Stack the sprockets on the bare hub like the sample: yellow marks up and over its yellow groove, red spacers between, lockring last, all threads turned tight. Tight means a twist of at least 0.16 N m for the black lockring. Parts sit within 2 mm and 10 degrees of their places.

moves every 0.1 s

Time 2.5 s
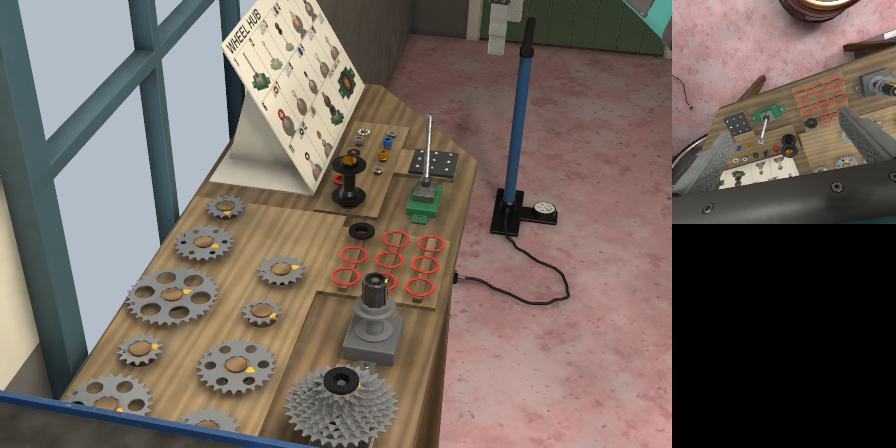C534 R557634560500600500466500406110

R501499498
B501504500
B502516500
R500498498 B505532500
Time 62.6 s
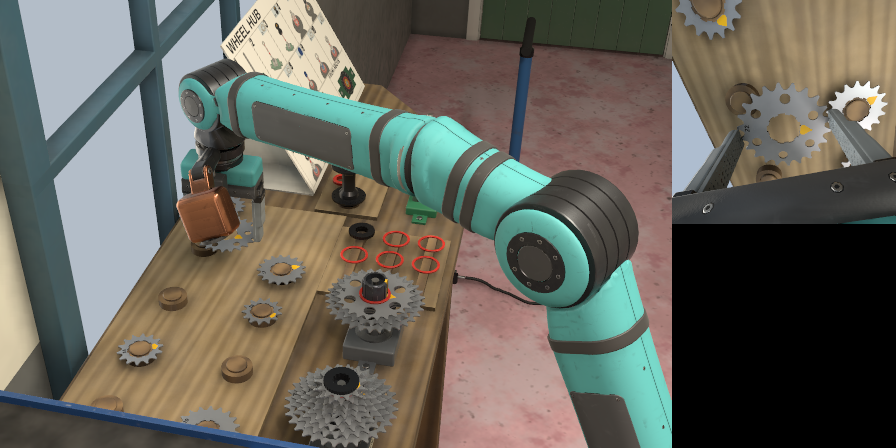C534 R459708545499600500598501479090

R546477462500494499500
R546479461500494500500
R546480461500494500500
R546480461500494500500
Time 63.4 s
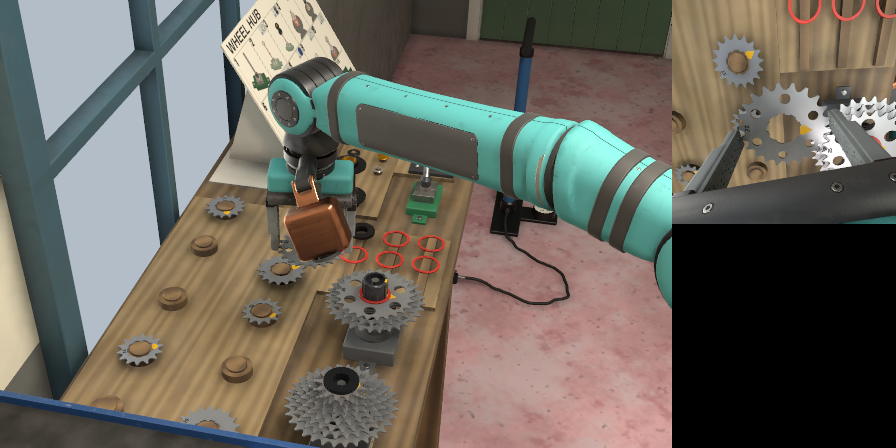C534 R492695518500600500600500495090

R546484460499494500500
R544486463499495500500
R540489467499496500500
R530496474
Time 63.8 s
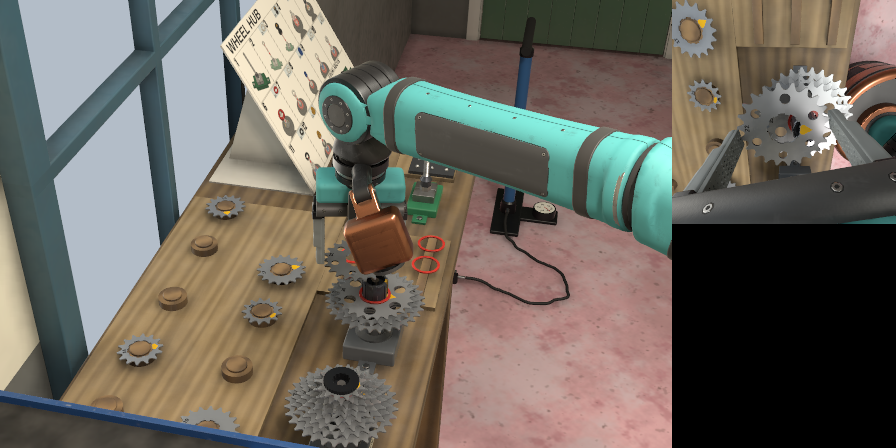C534 R508691505499600500600501501090

R521502481500498500500
R511504490
hold
R502499499
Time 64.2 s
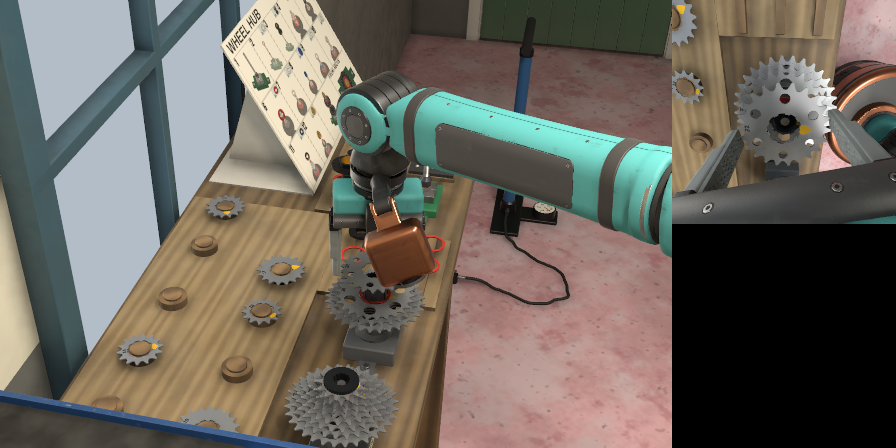C534 R511692501499600500600501502090

hold
hold
hold
R501504499
R501509498501500499500
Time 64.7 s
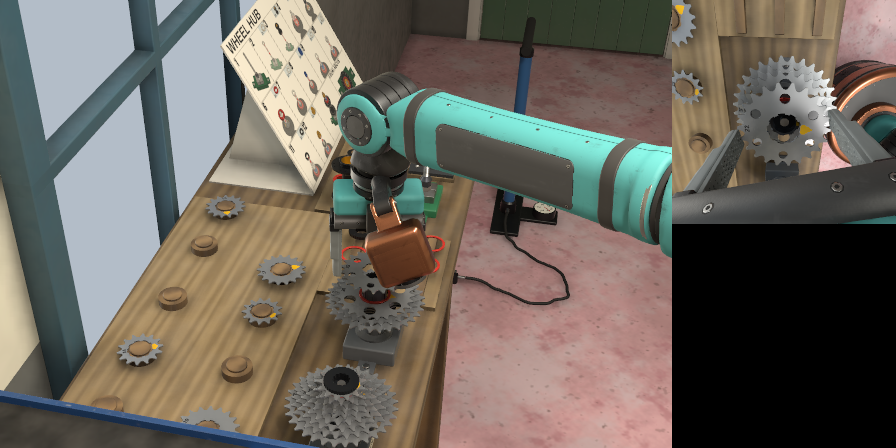C534 R512693501499600500600501502090

R501511498
R500509498
R500509499
R500510499
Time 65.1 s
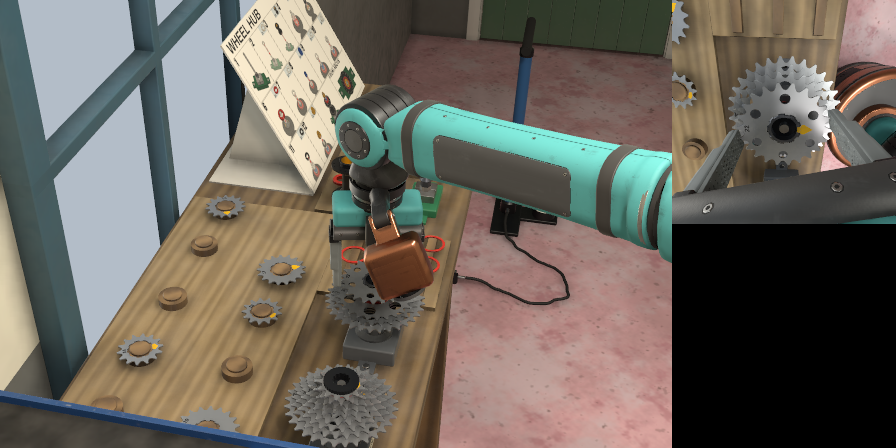C534 R512697501500600501600500502090

R501511499
R501510499
R501511499
R500508499
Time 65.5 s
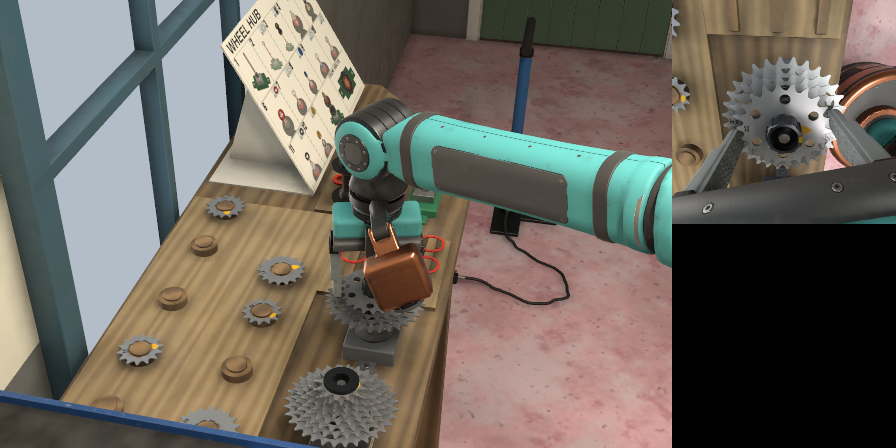C534 R512701501500600500600500502090

hold
hold
hold
R501499499500500500510
R501499499500500500508
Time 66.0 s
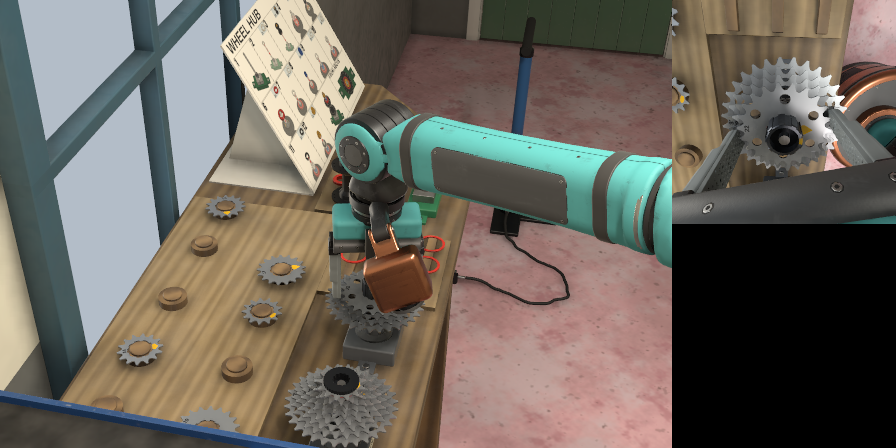C534 R512701501500600500600500502091

hold
hold
R500491499
R500478499
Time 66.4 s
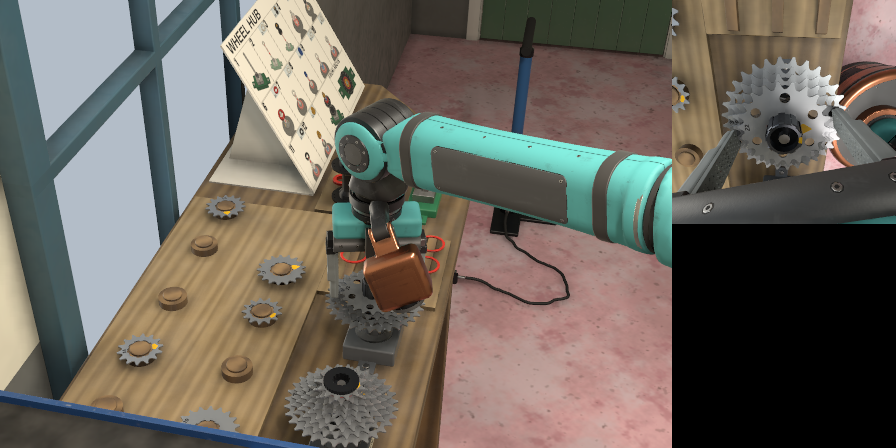C534 R512700501500600500600500502098

R502474507500505501460
R505484521500512501460
R507498534500519500472
R507508537500522500500
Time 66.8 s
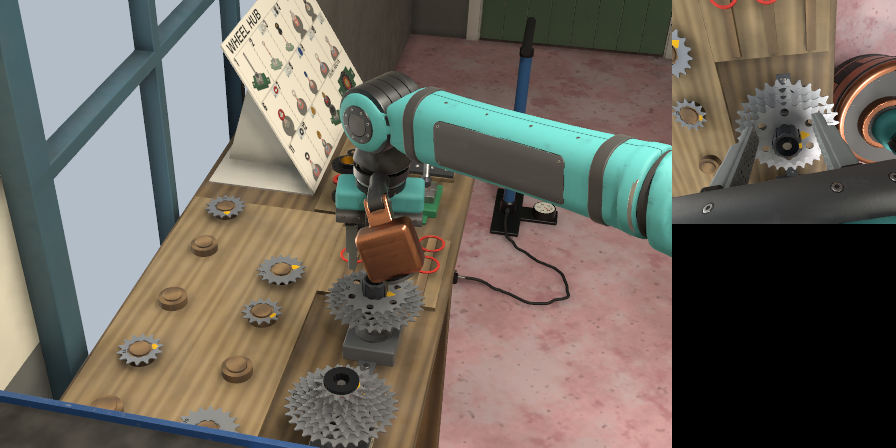C534 R513695509500600500599500487049

R507510534500522500500
R507511531500522500500
R506511529500522500500
R506512528501522500500
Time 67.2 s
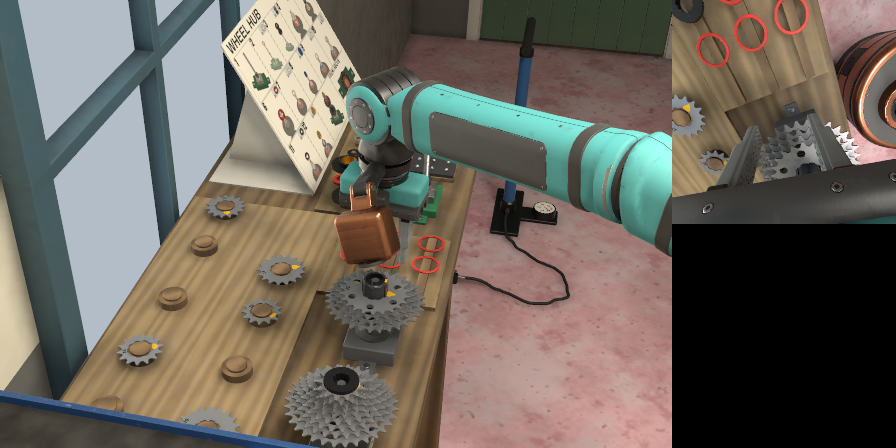C534 R515700521500600499592500460049

R506512527501522500500
R506512527501522500500
R505512528500522500500
R506514528500522500500
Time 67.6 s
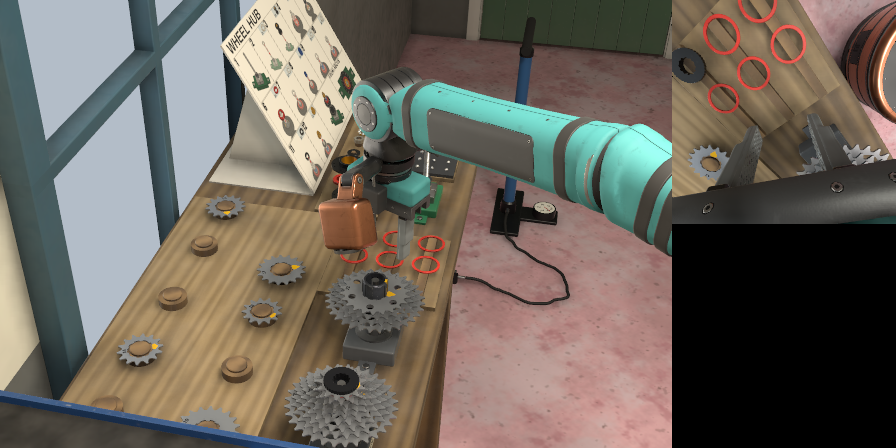C534 R517705532500600500577500436049

R506516529500522500500
R506518530501522500500
R505520528501520500500
R504521521501515500500
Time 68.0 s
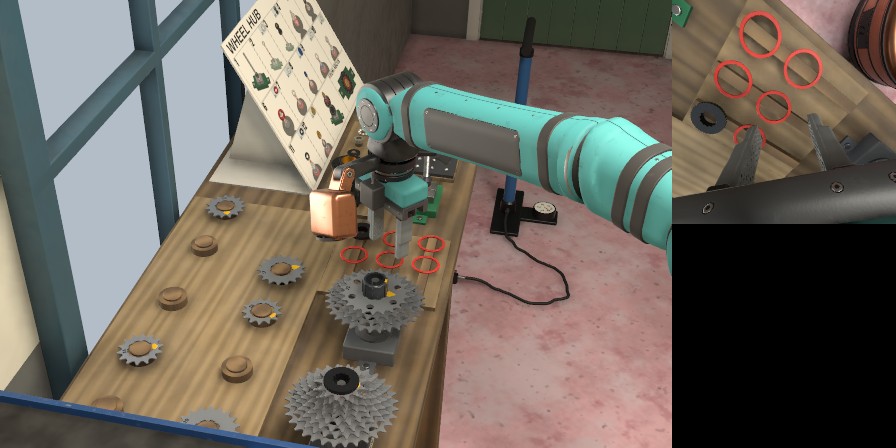C534 R519712542500600500557500418049

R503518513500510500500
R502509505
hold
R501499499
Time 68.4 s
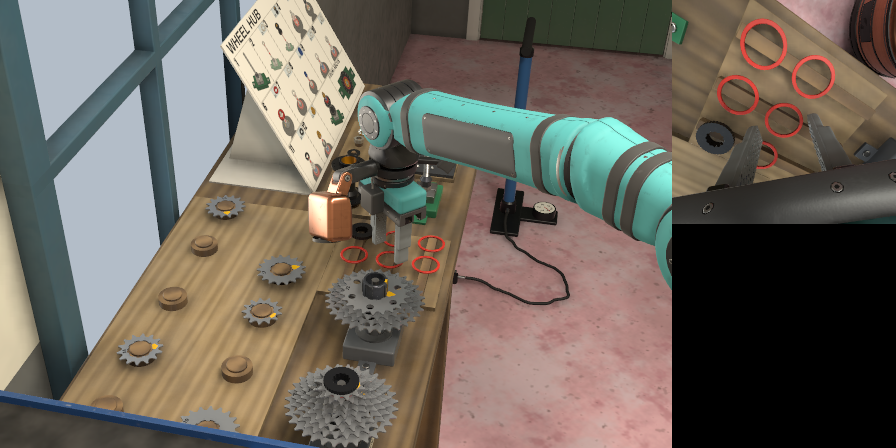C534 R519716545500600499552499414049

hold
hold
hold
R500505499
R500510499
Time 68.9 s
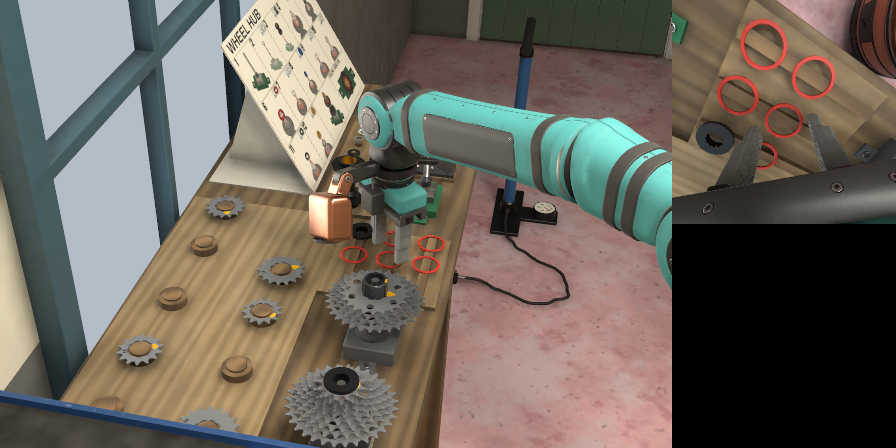C534 R519716545500600500552500415049

R500511499
R501507498
R501502498
hold
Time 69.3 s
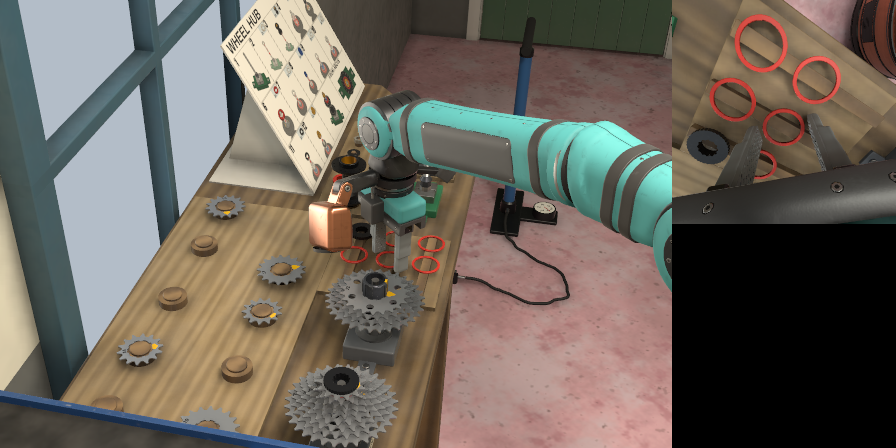C534 R519720545500600500552499415049

hold
R500498499501500500480
hold
hold
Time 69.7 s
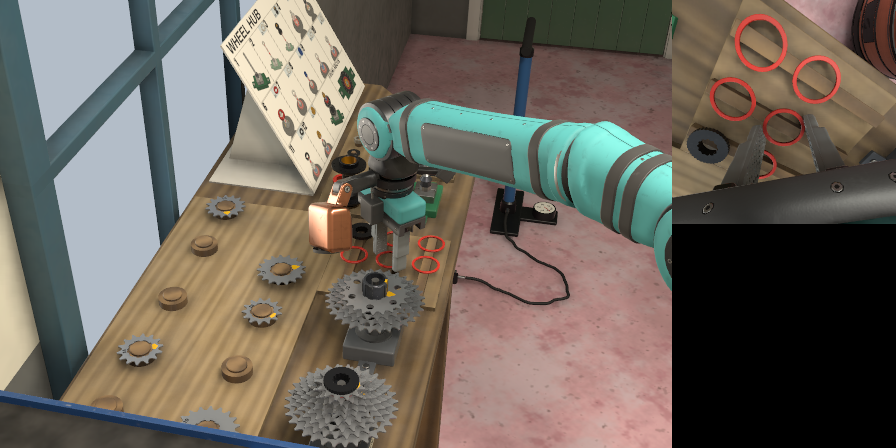C534 R519720545500600500552500415042

hold
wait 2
R500487497500502500500
R500474493500505500500
R498462481500510500500
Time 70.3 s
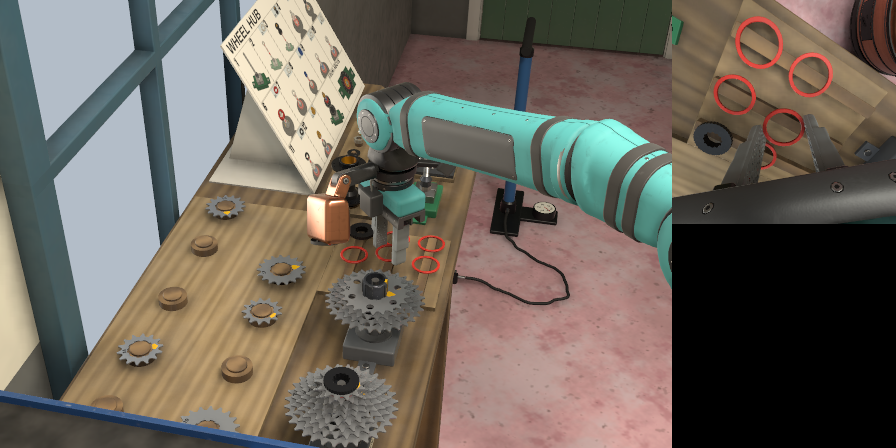C534 R519715544500600500549500413042

R496459469500515500500
R494462461500519500500
R493466459500521501500
R493471458500521501500
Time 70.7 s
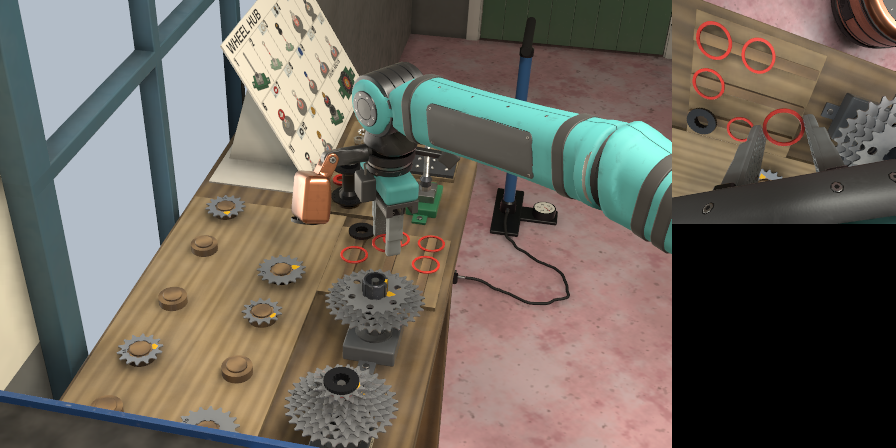C534 R517702530500600500527500404042

R493473457500521500500
R493475454500521500500
R493477453499521500500
R493480453499519501500
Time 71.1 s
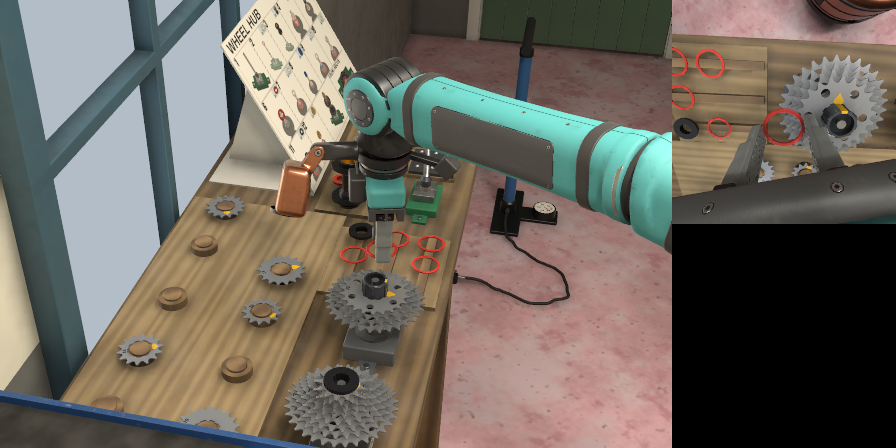C534 R514693514500600500501500400042

R493483455500517501500
R494492463500512500500
R496500473500508500500
R498504486499504500500
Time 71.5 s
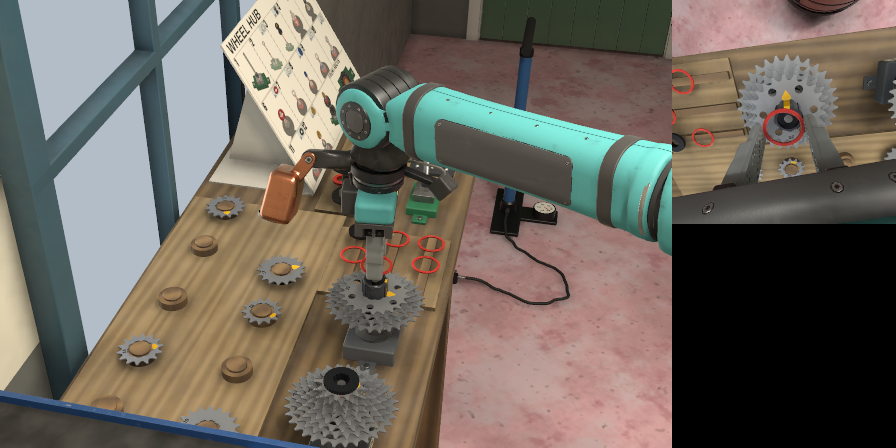C534 R512691502500600500486500401042

R500503494
hold
hold
hold
R500504499
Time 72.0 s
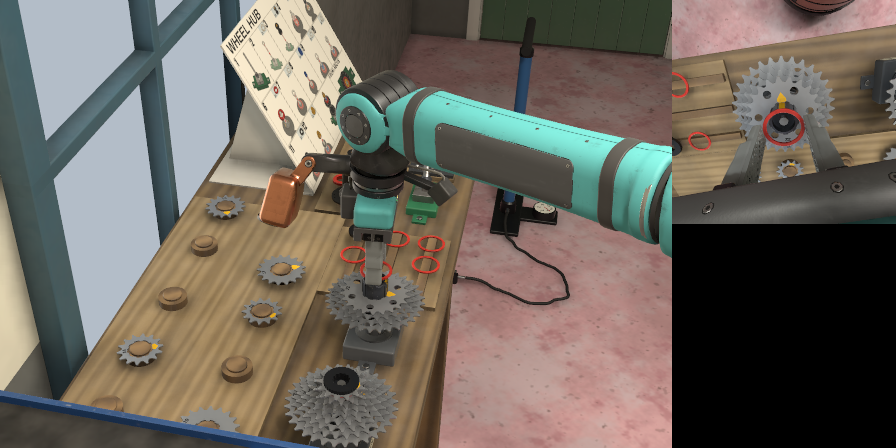C534 R512692501500600500485500401042

R500509499
R500511499
R501510499
R501512499
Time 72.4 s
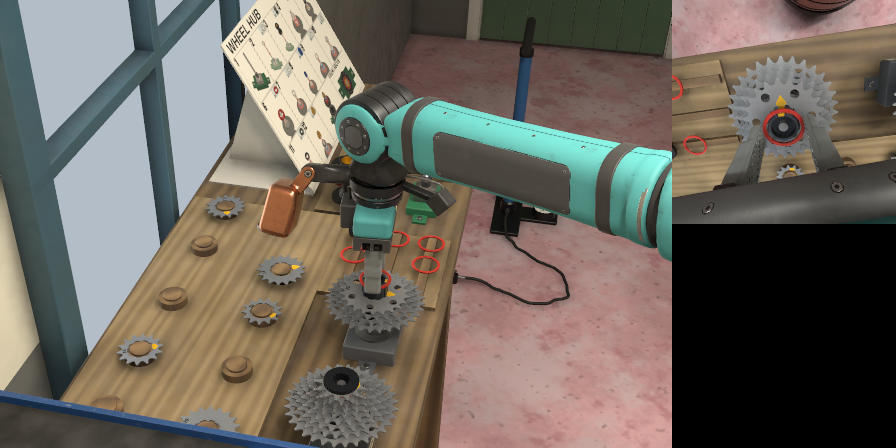C534 R512695501500600500485500401042

R501515499
R500513499
R500508499
hold
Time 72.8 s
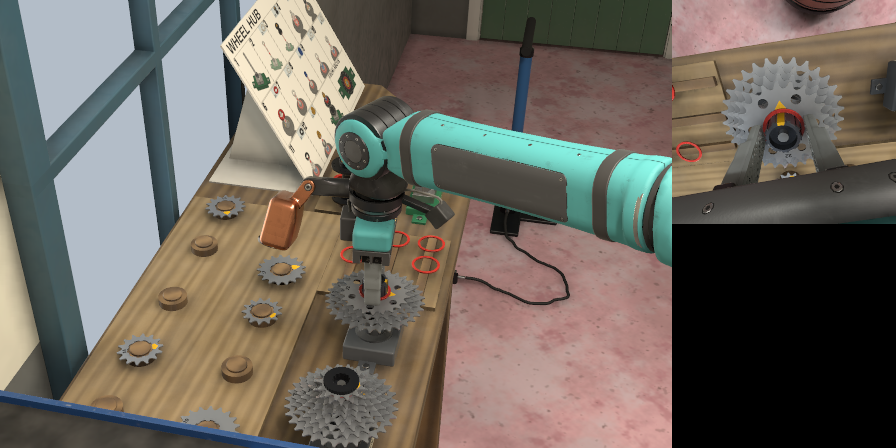C534 R512700501500600500485500401042

hold
hold
R501499499500500500510
R501499499500500500508
hold
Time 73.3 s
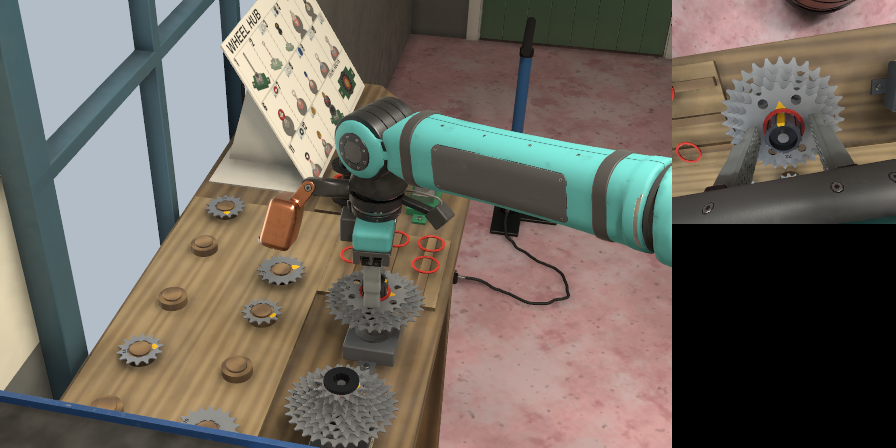C534 R512701501500600500485500401050

hold
R500496499500500500540
R500484499
R497472496
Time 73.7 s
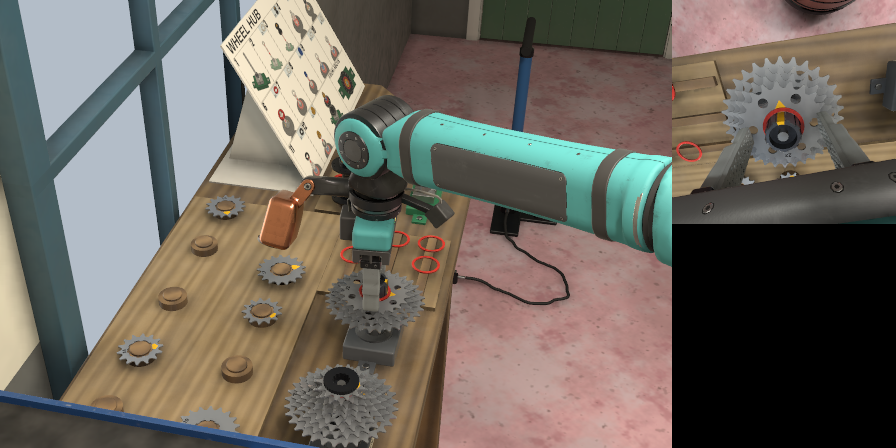C534 R511699501500600500485500401079

R484472484500501500500
R467482471500502501500
R455497461500503500500
R451506458500503500500
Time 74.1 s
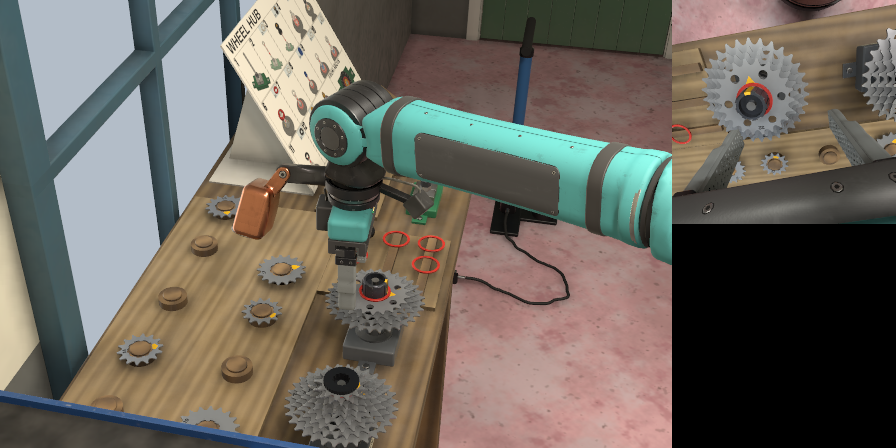C534 R502692493500600500483500401090

R451513457500503500500
R451517457500504501500
R451520458500504501500
R451522459500504501500
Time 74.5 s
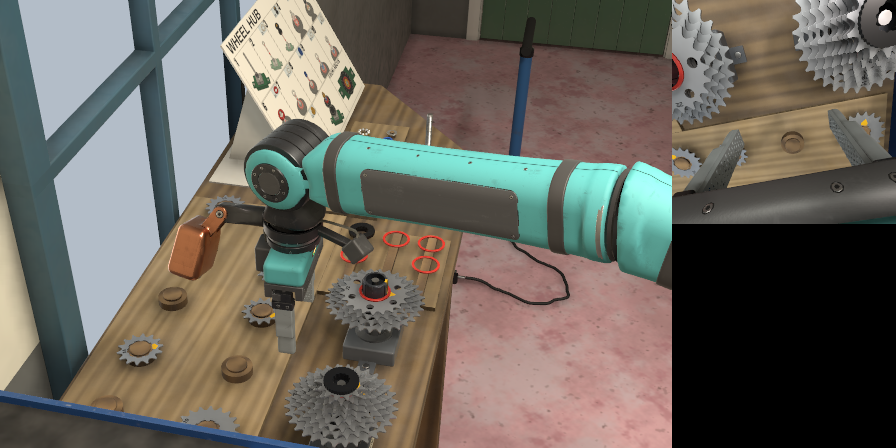C534 R484698478500600500479500402090

R452524459500503500500
R453524459500503500500
R456525462500503501500
R461525466499503501500
